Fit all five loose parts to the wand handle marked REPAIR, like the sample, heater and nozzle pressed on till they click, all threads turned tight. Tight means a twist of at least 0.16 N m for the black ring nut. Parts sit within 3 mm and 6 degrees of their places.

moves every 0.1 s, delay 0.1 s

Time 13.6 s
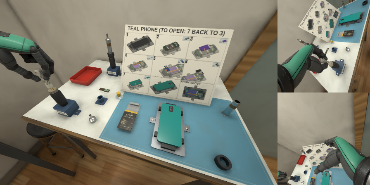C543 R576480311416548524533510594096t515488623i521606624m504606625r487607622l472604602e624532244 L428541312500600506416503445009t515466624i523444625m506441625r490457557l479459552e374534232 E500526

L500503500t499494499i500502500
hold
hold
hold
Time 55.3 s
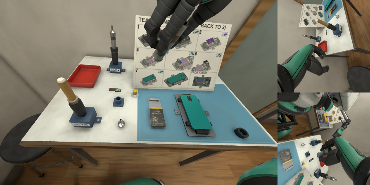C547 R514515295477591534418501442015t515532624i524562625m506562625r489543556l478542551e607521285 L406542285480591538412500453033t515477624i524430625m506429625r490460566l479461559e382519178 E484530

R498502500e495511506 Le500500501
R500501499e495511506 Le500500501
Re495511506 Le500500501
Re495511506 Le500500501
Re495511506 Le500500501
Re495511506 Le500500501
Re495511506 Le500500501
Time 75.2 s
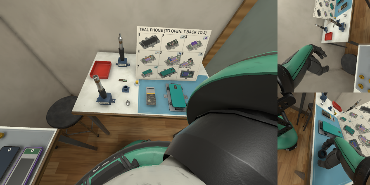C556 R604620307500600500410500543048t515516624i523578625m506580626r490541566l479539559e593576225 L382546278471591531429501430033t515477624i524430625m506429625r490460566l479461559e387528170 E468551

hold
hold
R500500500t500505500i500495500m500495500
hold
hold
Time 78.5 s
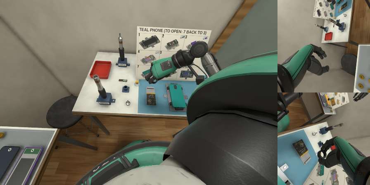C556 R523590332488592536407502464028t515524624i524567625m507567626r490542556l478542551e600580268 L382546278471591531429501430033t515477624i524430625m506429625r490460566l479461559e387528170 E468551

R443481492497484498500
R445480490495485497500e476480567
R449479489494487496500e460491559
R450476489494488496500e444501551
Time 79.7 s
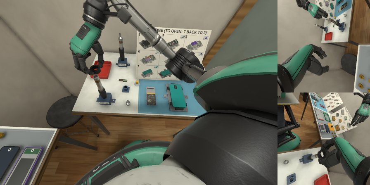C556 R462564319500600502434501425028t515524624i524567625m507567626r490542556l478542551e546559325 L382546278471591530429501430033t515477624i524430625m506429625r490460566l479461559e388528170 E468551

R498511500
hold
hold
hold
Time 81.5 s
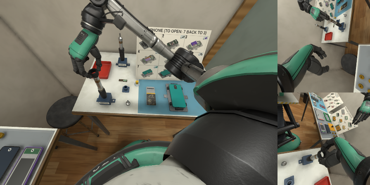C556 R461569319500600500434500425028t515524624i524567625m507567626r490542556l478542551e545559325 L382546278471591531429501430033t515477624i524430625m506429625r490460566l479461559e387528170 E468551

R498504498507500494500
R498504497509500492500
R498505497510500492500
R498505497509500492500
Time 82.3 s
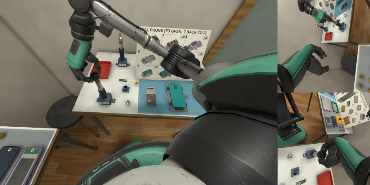C556 R460573319515597517435522427028t515524624i524567625m506567626r490542556l478542551e540556326 L382546278471591531429501430033t515477624i524430625m506429625r490460566l479461559e387528170 E468551

R503501502499500501500
R502501502498500502500
R502501502495500505500
R502501502491500508500
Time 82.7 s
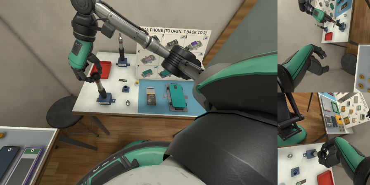C556 R461574319514598516435521427028t514524624i523567625m506567625r490543556l478542551e541557326 L382546278471591531429501430033t515477624i524430625m506429625r490460566l479461559e387528170 E468551

R502501502489500510500
R501501502489500509500t501512497i500496499
R501501501493500506500
hold
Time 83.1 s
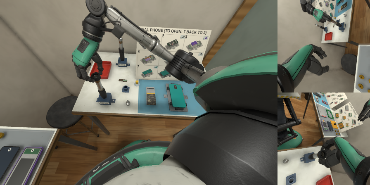C556 R461574319502600503434503425028t514524624i524567625m506567625r490543556l478542551e546561324 L382546278471591531429501430033t515477624i524430625m506429625r490460566l479461559e387528170 E468551

hold
hold
hold
R500505500
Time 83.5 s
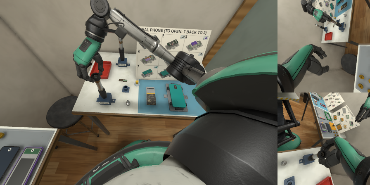C556 R461574320499600500434500425028t515524624i524567625m506567625r490543556l478542551e547562324 L382546278471591531429501430033t515477624i524430625m506429625r490460566l479461559e387528170 E468551

R500512500
R500519500
R500521500
R500523500
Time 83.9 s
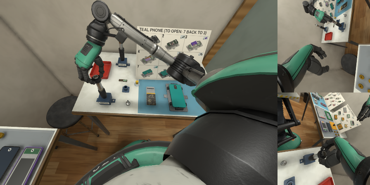C556 R461579319500600500434500425028t515524624i524567625m506567625r490543556l478542551e548563323 L382546278471591531429501430033t515477624i524430625m506429625r490460566l479461559e387528170 E468551

R500523500
R500521500
R501517500
R500513500
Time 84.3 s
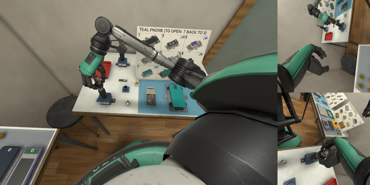C556 R461588319500600500434500425028t515524624i524567625m506567625r490543556l478542551e549567321 L382546278471591531429501430033t515477624i524430625m506429625r490460566l479461559e387528170 E468551

R500509500
R500504500
hold
hold
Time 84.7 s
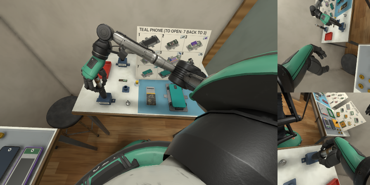C556 R461592319500600500434500425028t515524624i524567625m506567625r490543556l478542551e550568320 L382546278471591531429501430033t515477624i524430625m506429625r490460566l479461559e387528170 E468551

hold
hold
R500500500500513500500
R500501500500527500500
R501501500500541500500t502511498i498494499
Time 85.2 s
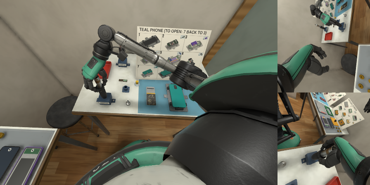C556 R461592319500600500426500433028t515524624i524567625m506567625r490543556l478542551e552568320 L382546278471591531429501430033t515477624i524430625m506429625r490460566l479461559e387528170 E468551

R500501500500549500500
R500501501500554501500
R500501501501555501500
R500501500501555501500
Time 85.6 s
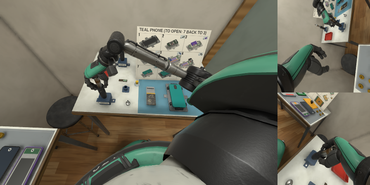C555 R461592319500600500400500494028t515524624i523567625m506567625r490543556l478542551e562571317 L382546278471591531429501430033t515477624i524430625m506429625r490460566l479461559e387528170 E468551

R500501500500556500500
R500500500500556500500
R500500500501556500500
R500500500501555500500
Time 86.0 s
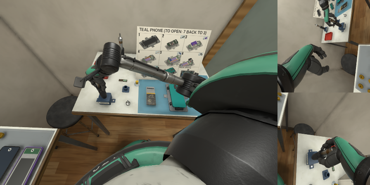C556 R461592319500600499424500565028t516524624i523567625m506567625r490543556l478542551e559576313 L382546278471591531429501430033t515477624i524430625m506429625r490460566l479461559e387528170 E468551

R500500500501553500500t500512498m501495499e453510492
R499499499500540500500e466489510
R498499498501526499500e482456536
R500500500501518499500e490439544
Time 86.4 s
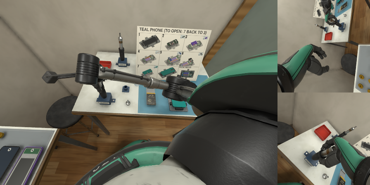C556 R461592319499600500477500597028t513524624i523567625m506568626r490543556l478542551e544579311 L382546278471591531429501430033t515477624i524430625m506429625r490460566l479461559e387528170 E468551

R501500501500517499500t505511497m500492497e489441535
R501499501499516499500e487451524
R500499501499516499500e485456517
R500500501500520500500e480454512
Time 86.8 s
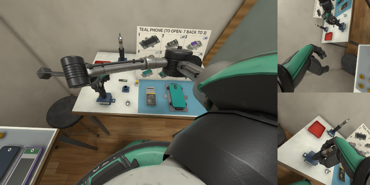C556 R461592319500600500499500600028t514524624i523567625m507567625r490543556l478542551e540557325 L382546278471591531429501430033t515477624i524430625m506429625r490460566l479461559e387528170 E468551

R500499500500534500500
R500499500500547500500
R500498501500554500500
R500498501500552500500t503512498m499495498e465462490
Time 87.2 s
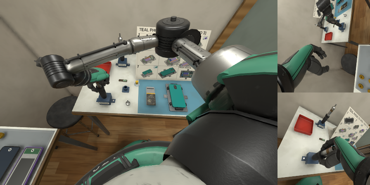C555 R461593319499600500548500588028t515524624i523567625m507567625r490543556l478542551e528537329 L382546278471591531429501430033t515477624i524430625m506429625r490460566l479461559e387528170 E468551

R500498501499545500500e473470490
R500498501499534500500e482480492
R500498501499519499500
hold
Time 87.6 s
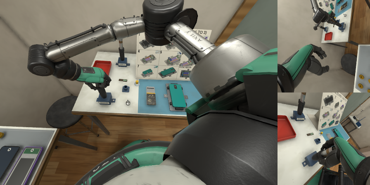C556 R461592319500600500588500548028t514524624i523567625m506567625r490543556l478542551e518524325 L382545278471591531429501430033t515477624i524430625m506429625r490460566l479461559e387528170 E468551

hold
hold
R500499500500499500500t502508499i500497499m500496499e499495499
R500499500500497500500t501502500i500499500m500499500e499492499
R499499500500494500500t500499500i500501500m500501500e499492499
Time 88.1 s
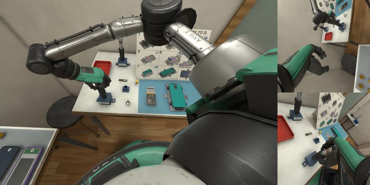C556 R461592319500600500589500546029t514523624i523567625m506567625r490543556l478542551e517524324 L382546278471591531429501430033t515477624i524430625m506429625r490460566l479461559e387528170 E468551

R499499499500490500500t500499500i500501500m500501500
R499499499500481500500t500498500i500502500m500502500
R500500499500471500500t500497500i500502500m500502500
R501500499500459499500t500495500i500507500m500506500r500499502l500499501
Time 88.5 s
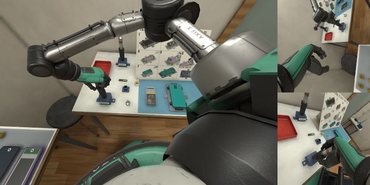C556 R461592319500600500581500559032t514522625i523569626m505569625r490543556l478542551e517521324 L382545278471591531429501430033t515477624i524430625m506429625r490460566l479461559e387528170 E468551

R501500499500451499500t501497500i500506500r500498504l500500503e522482506
R501500499500446499500m501504500r500499503l500499504
R501499500500445499500r500499506l501497504
R502500500500445499500l501498505e544485508
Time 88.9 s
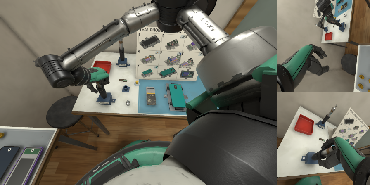C556 R461592319500600500539500592042t515518625i523575626m506575625r490541559l478541553e526515327 L382546278471591531429501430033t515477624i524430625m506429625r490460566l479461559e387528170 E468551

R501500501500445500500r500499505
R501500501500444500500r500500502e552492503
R501500501499444499500r500500502l500500502
R501500501499445499500e549499498
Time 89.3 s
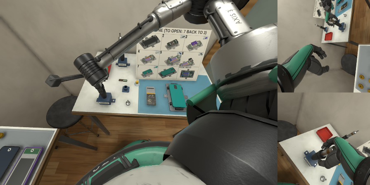C556 R461592319501600500454500589043t515518625i523576626m507575625r490540565l479539559e544510329 L382545278471591531429501430033t515477624i524430625m506429625r490460566l479461559e387528170 E468551

R501501501499446500500
R501500501499454500500e527493495
R501500501499462500500
R500500501499467500500
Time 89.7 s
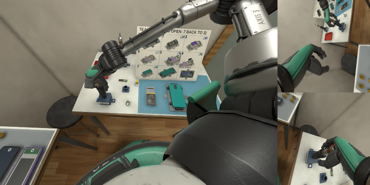C556 R462593319501600500406501535043t515518625i523576626m507575625r490541566l478539560e560509328 L382546278471591531429501430033t515477624i524430625m506429625r490460566l479461559e387528170 E468551

R499500502499469500500
R499499502499470500500e504513503
R499500501499471500500
R501501500499470500500
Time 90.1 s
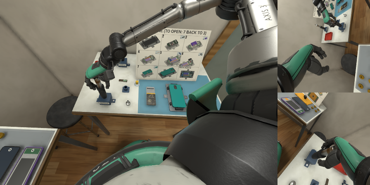C555 R461593319500600501400500492043t515518625i523576626m507575625r490541566l478539560e561508328 L382546278471591531429501430033t515477624i524430625m506429625r490460566l479461559e387528170 E468551

R500500500500465500500
R499499500500459500500
R499499499499453500500
R499500500499448499500e464518505
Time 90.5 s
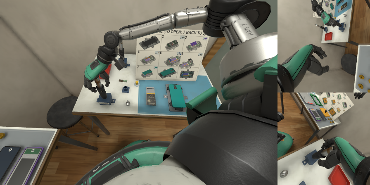C555 R461593320500600501415500447043t515518625i523576626m507575625r490541566l478539560e559520331 L381546278471591531429501430033t515477624i524430625m506429625r490460566l479461559e387528170 E468551

R499500500500445499500
R498499500500444499500e450507499
R499499499500444499500
R499500499500444499500e447502492
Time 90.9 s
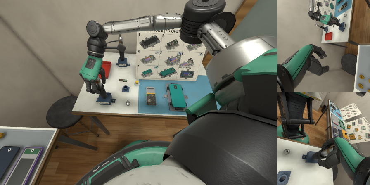C556 R461592319499600500473500404043t515518625i523576626m507575625r490541566l478539560e544526332 L382546278471591531429501430033t515477624i524430625m506429625r490460566l479461559e387528170 E468551

R499500500501444499500
R499500501501444499500e454497487
R499499500501444499500
R500500500502444498500e467492486
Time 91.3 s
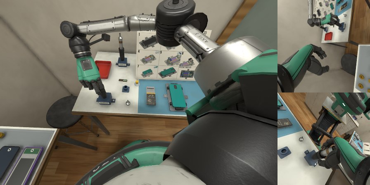C556 R460592319499600498548499412043t515518625i523576626m507575625r490541566l478539560e525527328 L382545278471591530429501430033t515477624i524430625m506429625r490460566l479461559e387528170 E468551

R500499500502447499500
R500499500502455499500
R500499501502467499500e490491494
R500500501502483499500
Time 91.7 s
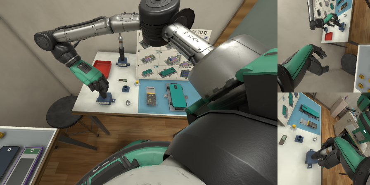C556 R460592318499600498594500465043t515518625i523576626m507575625r490541566l478539560e515524324 L382545278471591531429501430033t515477624i524430625m506429625r490460566l479461559e387528170 E468551

hold
R500500500501499500500
hold
hold
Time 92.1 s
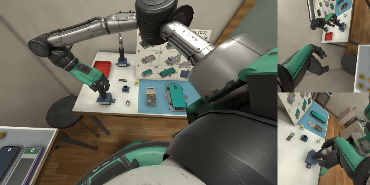C556 R460592318500600499598500480043t515518625i523576626m507575625r490541566l478539560e513523323 L382546278471591531429501430033t515477624i524430625m506429625r490460566l479461559e387528170 E468551

R501500500500502500500t500502500i500498500m500498500
R501500500500503500500t500505500i500494500m500495500
R500500500500503500500t500505500m500495500
R500500500500503500500t500505500i500494500m500495500
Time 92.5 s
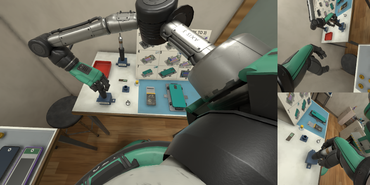C556 R461592319500600500598500479039t515520625i523573626m506573625r490541566l478539560e514523323 L382546278471591531429501430033t515477624i524430625m506429625r490460566l479461559e387528170 E468551

R500500500500504500500t500505500i500494500m500495500
R500499500500505500500t500504500i500499500m500495500
R500499500500509500500t500501499i500497499m500499499
R500500500500514501500t500506498i499495498m500497498r500500499l501500499
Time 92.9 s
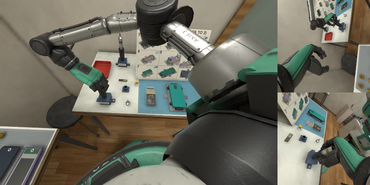C556 R460592319500600500596500473030t515524625i524569626m507569626r490541566l478539560e514523323 L382546278471591531429501430033t515477624i524430625m506429625r490460566l479461559e387528170 E468551

R500500501500521501500t501510497i499493498m500495498r500500497l501500497
R500500501500529501500e509504505
R500500500500540500500r500500497l501500497
R500500500500549501500t502510498r500500497l501500497e524504511
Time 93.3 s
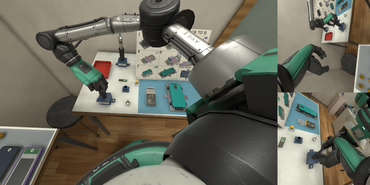C556 R460593319500600500585500448029t514525624i524569625m507568625r490541564l479539558e516525324 L382546278471591531429501430033t515477624i524430625m506429625r490460566l479461559e387528170 E468551

R501500501500554501500i499493498m499495498
R501500501500555501500r500500497l500500498e540501513
R501500501500555501500t502511498i499493499r500500497l500500498
R501500501500554501500e550497509
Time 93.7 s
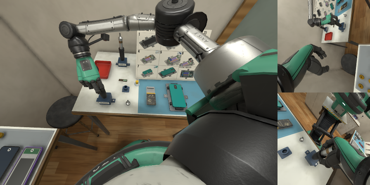C556 R461592319500600500530500405028t514525624i524568625m506568625r491540561l479539555e528527329 L382545278471591531429501430033t515477624i524430625m506429625r490460566l479461559e387528170 E468551

R501501500500555502500r499501497l500501498
R502501500500555501500e552492503
R502501500500555501500
R502501500501554501500e543482496
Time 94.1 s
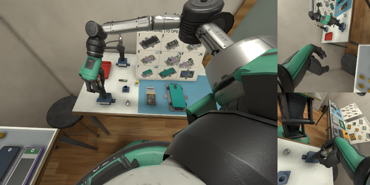C556 R461593319500600500455500411028t514525624i524568626m506568625r490541557l479540552e548525332 L382546278471591531429501430033t515477624i524430625m506429625r490460566l479461559e387528170 E468551

R502501500501549501500t503511498r500501499l500501499
R502501500501544501500e519470494
R501502500501540501500
R502502501501535501500
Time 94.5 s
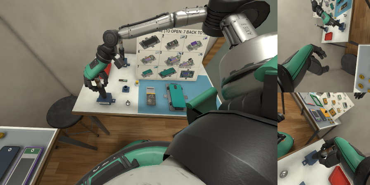C556 R461592319500600500408500460028t515525624i524568626m506568625r490542556l478541551e561516330 L382545278471591531429501430033t515477624i524430625m506429625r490460566l479461559e387528170 E468551

R502501500501531500500e498475494
R502501500501529500500e501493498
R501502499501534500500e504518504
R501502500501541500500e503532507 Le501503501
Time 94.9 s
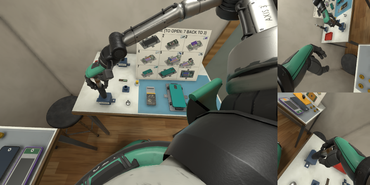C555 R461592319500600500400500504028t515525624i524569626m506568625r490542556l478541551e561507328 L382545278471590531429501430033t515477624i524430625m506429625r490460566l479461559e388528170 E468551

R501500500501548501500
R500500500501552501500
R499500499502554501500e459506506
R499500499502555501500
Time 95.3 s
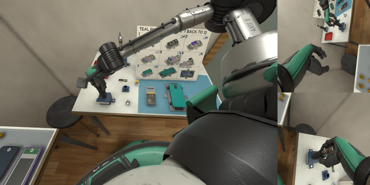C556 R461592319500600499421501561028t516525624i524569626m506568625r490542556l478541551e558516330 L382545278471591530429501430033t515477624i524430625m506429625r490460566l479461559e387528170 E468551

R499500499501555500500e443505499
R499500500501556500500e443501495
R499499500501555500500
R499499499501555499500e451503489
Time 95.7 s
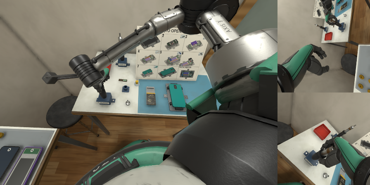C556 R461593318499600499486501599028t515525624i524568626m506568625r490542556l478541551e538518330 L382546278471591530429501430033t515477624i524430625m506429625r490460566l479461559e387528170 E468551

R499500499500555499500e453488484
R499499499500555499500e459486483
R499498499500552500500
R499499499500544500500e479504491
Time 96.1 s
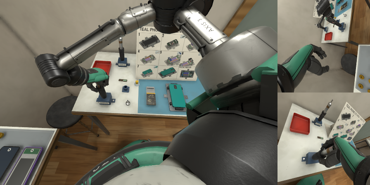C556 R461593318499600500558501581028t514525624i524568626m506568625r490542556l478541551e520516325 L382545278471591530429501430033t515477624i524430625m506429625r490460566l479461559e387528170 E468551

R499499500500532500500e483492490
R499499500500517499500
hold
Rt504510498i498492498r500501499l500501500
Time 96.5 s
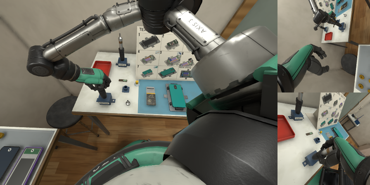C556 R461593319500600500589500546028t514526624i524568626m506569625r490542556l478541551e514515322 L382546278471591531429501430033t515477624i524430625m506429625r490460566l479461559e387528170 E468551

hold
Rt503509498i499493498m501496499r500501500
R500499499500499500500t501504499i500497499m500498499
R500499499500497500500t499500500i501500500m500501500r500499500l500499500
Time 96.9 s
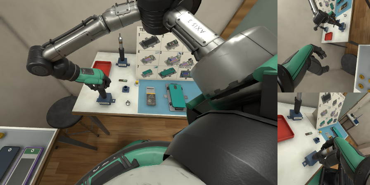C556 R461593319500600500589500546028t515525624i523568626m506569625r490543556l478542551e514515322 L381546278471591531429501430033t515477624i524430625m506429625r490460566l479461559e387528170 E468551

R500499500500495500500t499499500i500501500r500499500
R500499500500492500500t500498500i500501500m500502500e500494499
R500500500500483500500t500497500i500502500m500502500
R500500499500473499500t500495500i500505500m500505500r500500501
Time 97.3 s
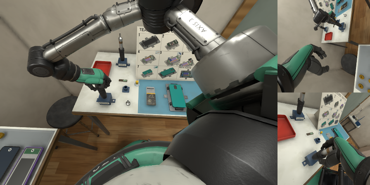C556 R461593318500600500586500551032t514524624i524570626m506570625r490542556l478541551e514514322 L382546278471591531429501430033t515477624i524430625m506429625r490460566l479461559e387528170 E468551

R501499500500461499500t500495500i500505500m500505500r500500503l501500501 L500499500
R501499500500452499500r500499504l501498505e521483505
R502500500500446499500m500501500r500499507l501499504
R501500500500445499500e534482507
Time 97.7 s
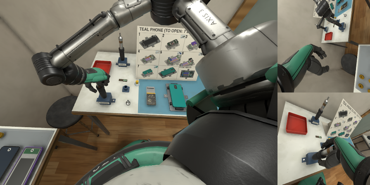C556 R461593318500600500550500586042t514519624i524575626m506576625r490541559l478540553e520509323 L382545278471591531429501430033t515477624i524430625m506429625r490460566l479461559e387528170 E468551

R501500501500445500500r500500504l501499503
R501499501500445500500r500500502e547487507
R502500501500445499500r500500502l500499503
R501500501500445499500i500499499
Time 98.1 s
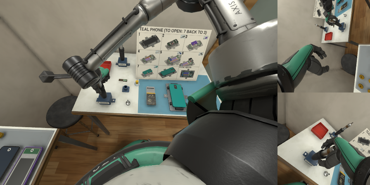C556 R461593318500600500475500597043t514518624i524576626m506576625r490541564l479539557e535503326 L382545278471591531429501430033t515477624i524430625m506429625r490460566l479461559e387528170 E468551

R501501501499445499500e555514506
R501500501499446500500l500501501e552519504
R501500502499453500500
R501500502499462500500
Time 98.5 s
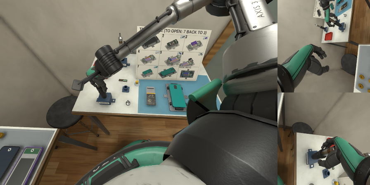C556 R461593318501600500415501552042t514518624i524575625m506576625r490541566l479539559e555506328 L381546278471591531429501430033t515477624i524430625m506429625r490460566l479461559e387528170 E468551

R500500502499469500500
R499500501499471500500
R499500501499472500500e501504501
R499500501500472500500e507523506
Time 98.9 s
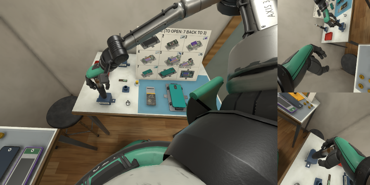C555 R462593319501600500400501507042t514518624i524575625m506576625r490541566l478539559e559504327 L381546278471591531429501430033t515477624i524430625m506429625r490460566l479461559e387528170 E468551

R501500501500472500500
R501500500499471500500
R500500500499465500500
R499500499499457499500
